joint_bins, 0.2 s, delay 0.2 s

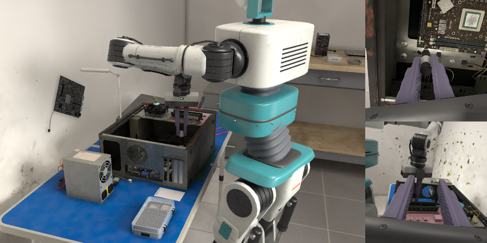R joints 73 57 -94 63 -2 96 -111, 448 -224 353, -23 97 1, 97 23 0, 42. L joints 91 22 -111 114 -98 70 -138, 348 58 153, -1 0 -100, 78 63 0, 17. Torso joints 393. Base. Camera -555 1032 739, 63 -68 -38, -73 -68 1

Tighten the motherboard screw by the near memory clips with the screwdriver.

128 128 128 128 128 128 128 84 127 129 130 129 127 130 205 0 128 128 128 128
